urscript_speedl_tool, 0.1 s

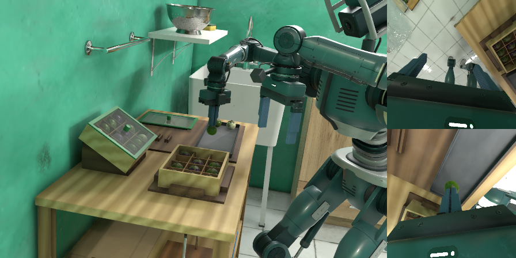R 111 445 1531, 1 100 1, 83 -1 55, 2. L 220 288 971, 0 100 0, -39 0 92, 110. Base. Camera 1318, 3 30 95, 100 -9 0

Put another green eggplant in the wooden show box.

speedl(in_tool([-0.125, -0.207, -0.025, 0.00, 0.00, 0.00]), a=5) # right
rq_move(255) # right
speedl(in_tool([0.000, 0.000, 0.000, 0.00, 0.00, 0.00]), a=5) # left
rq_move(0) # left
set_base([0.000, 0.000, 0.00])
